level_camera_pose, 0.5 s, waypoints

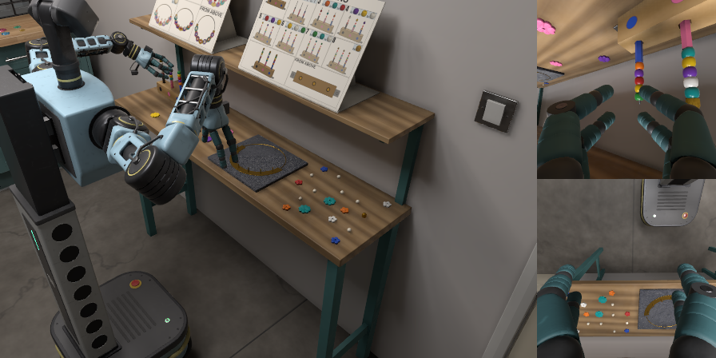R -139 635 1012, 0 100 0, -67 0 74, 112, tips 19 -66 131, 19 66 131, -19 66 131, -19 -66 131. L -414 746 1808, 83 55 7, -9 0 100, 28, tips 18 22 131, 19 -22 131, -19 -22 131, -19 22 131. Base. Camera 1706, 0 58 81, 100 -1 0
R465659503500600500433500574112t500500500i500500500m500500500r500500500 L397687702583555507491500600028t500500500i500500500m500500500r500500500 B500500500

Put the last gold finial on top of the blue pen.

L427703665574566483522500598028
